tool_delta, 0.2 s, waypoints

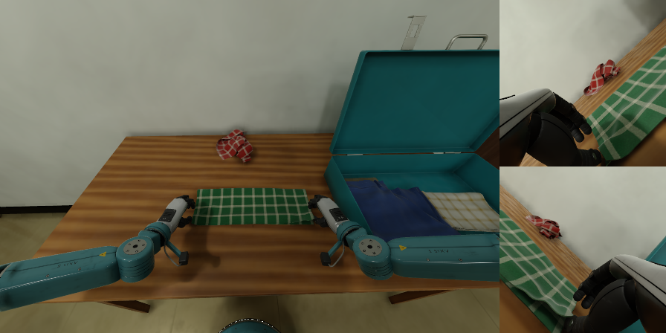R 215 531 305, -11 88 46, -14 -47 87, 23, tips 15 28 124, 21 66 125, 4 65 125. L -201 531 304, 9 88 46, -9 47 -88, 23, tips 15 -28 124, 21 -66 125, 4 -65 125. Base. Head 0 46. Camera 560, 0 72 70, 100 0 0

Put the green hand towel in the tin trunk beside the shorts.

R491496490505498495500t500499500i500500500m500500500 L490503489494499505499t500500500i500500500m500500500 B500500500 E500500
